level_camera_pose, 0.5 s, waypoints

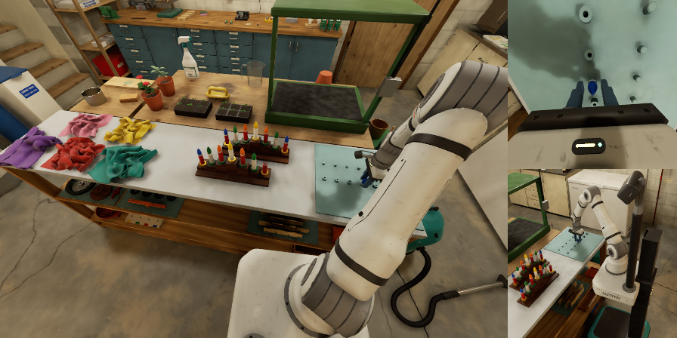R 477 669 460, 0 100 0, 19 0 98, 32. Base. Camera 707, 0 79 62, 100 0 0
R619667365500600500519500598032 B500500500

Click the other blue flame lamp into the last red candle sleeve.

R619667365500600500519500598000
